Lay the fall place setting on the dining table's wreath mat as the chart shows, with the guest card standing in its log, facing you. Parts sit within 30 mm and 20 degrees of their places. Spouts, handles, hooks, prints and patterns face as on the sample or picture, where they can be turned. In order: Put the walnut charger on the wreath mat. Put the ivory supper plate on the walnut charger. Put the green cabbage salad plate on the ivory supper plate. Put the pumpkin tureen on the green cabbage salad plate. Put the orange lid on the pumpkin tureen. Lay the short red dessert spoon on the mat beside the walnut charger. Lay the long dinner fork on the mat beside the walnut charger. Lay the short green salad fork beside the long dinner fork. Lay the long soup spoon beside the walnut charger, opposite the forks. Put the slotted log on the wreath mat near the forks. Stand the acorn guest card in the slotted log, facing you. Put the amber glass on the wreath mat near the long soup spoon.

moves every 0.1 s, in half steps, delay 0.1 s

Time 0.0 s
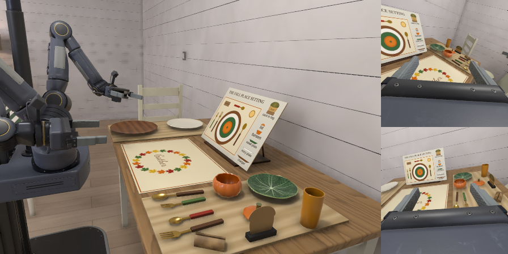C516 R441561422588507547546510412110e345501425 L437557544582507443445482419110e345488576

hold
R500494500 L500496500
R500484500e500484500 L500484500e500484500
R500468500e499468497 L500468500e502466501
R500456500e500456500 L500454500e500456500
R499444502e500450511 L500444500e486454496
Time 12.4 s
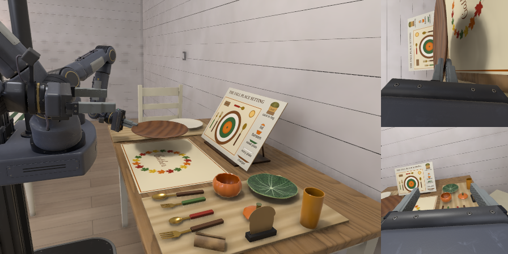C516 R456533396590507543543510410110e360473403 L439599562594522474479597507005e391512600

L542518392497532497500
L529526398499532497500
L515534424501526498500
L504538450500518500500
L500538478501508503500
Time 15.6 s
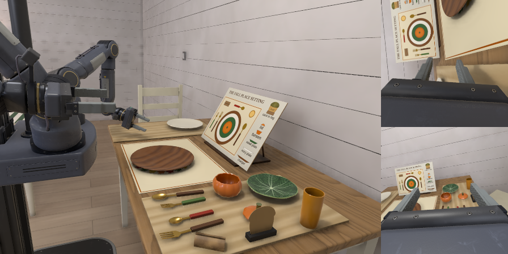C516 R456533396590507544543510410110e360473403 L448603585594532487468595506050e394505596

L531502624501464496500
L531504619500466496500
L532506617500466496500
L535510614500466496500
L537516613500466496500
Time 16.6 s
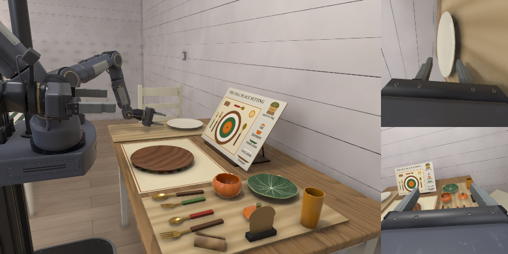C516 R456533396590507544543510410110e360473403 L466609640589526538476597490050e397519600

L503506503500496500500
hold
hold
hold
L509504504
L519510507
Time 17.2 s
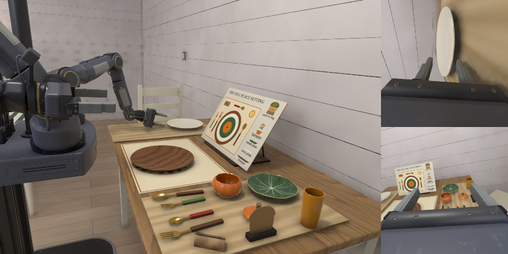C516 R456533396590507543543510410110e360473403 L467611642588526541477597489050e398521600

L526512510
L528510511
L527504513
L525502512
L524500511
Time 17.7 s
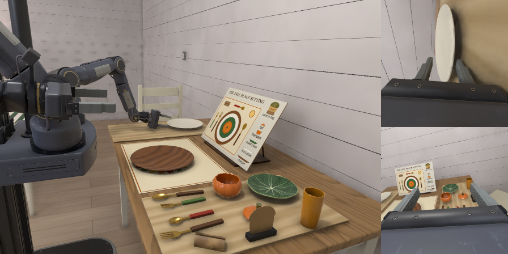C516 R456533396590507544543510410110e360473403 L474613645588526541477597489050e401526600

L521498508
L512498502
hold
hold
L498498499500500500460
L500498500500500500460
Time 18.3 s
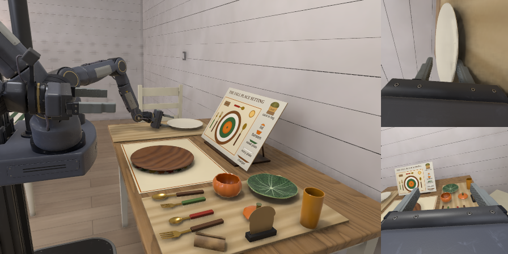C516 R456533396590507543543510410110e360473403 L477614646588526541477597489050e403527599

L500498500500500500460
L500496500500500500460
L498496499500500500471
hold
hold
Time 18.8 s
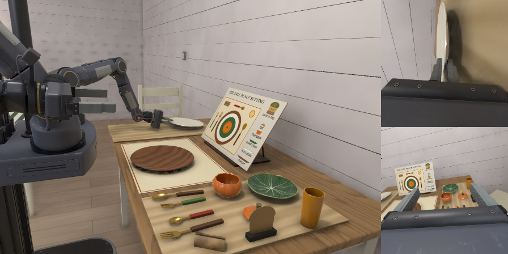C516 R456533396590507543543510410110e360473403 L478614646587526541476596489010e403527599

hold
hold
hold
L501492498
L501482498504500495500
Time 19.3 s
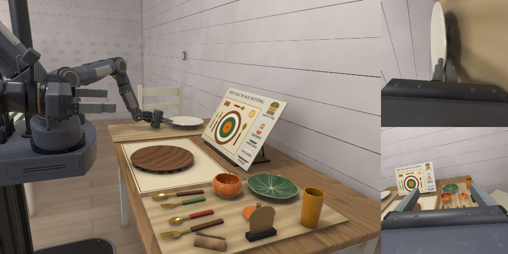C516 R456533396590507543543510410110e360473403 L477614646587528540475596488005e403527599

L501472498505500493500
L498460499504500491500
L498452499504500489500
L498454499504500489500
L499464497505500491500
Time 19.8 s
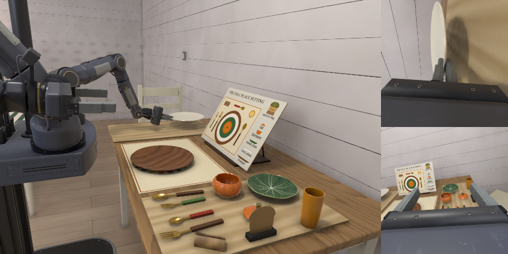C516 R456533396590507543543510410110e360473403 L477606646588524541479597490005e402522599

L500478500
L500488500502500494500
L498494499502500494500
hold
hold
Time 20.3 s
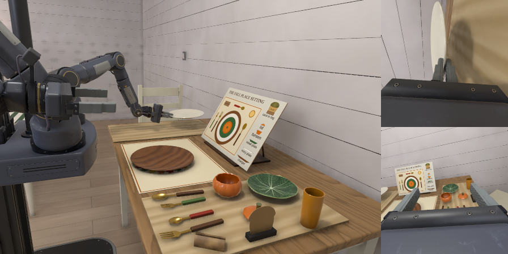C516 R456533396590507543543510410110e360473403 L478603646589521541481598491005e401520599

hold
hold
hold
L498492499502500494500
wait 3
L496484483503504497500
L492474467503510497500
